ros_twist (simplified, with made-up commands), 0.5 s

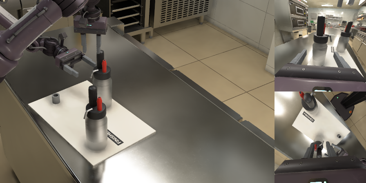R 496 -127 1184, 0 0 -100, -70 72 0, 39. L 555 12 1012, 17 -97 -14, -98 -18 0, 92. Base. Camera -250 -1201 1890, 56 61 -56, 76 -65 4

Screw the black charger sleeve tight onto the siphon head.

finished: true
